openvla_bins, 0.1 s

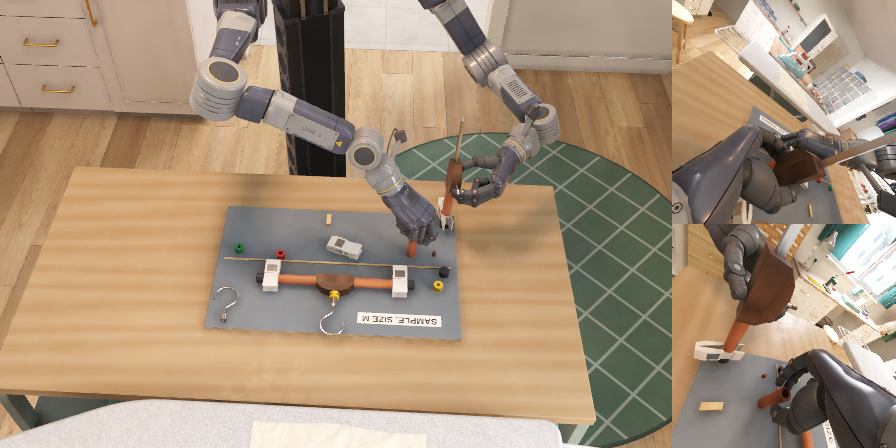R 164 20 1540, 0 65 76, 87 38 -32, 24, tips 15 26 124, 24 65 125, 6 66 125, -10 40 66, -22 39 60. L 251 -87 1525, -98 15 9, -10 -89 44, 34, tips 15 -22 124, 24 -72 125, 6 -70 125, -10 -43 56, -22 -42 51. Base. Camera 1266, 0 -65 -76

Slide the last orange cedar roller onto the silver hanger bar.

128 128 128 128 128 128 49 128 128 128 128 127 128 128 127 128 128 128 128 128 128 128 128 128 128 128 128 128 51 128 128 128 128 128 128 128 128 128 128 128 128 128 128 128 128 128 128
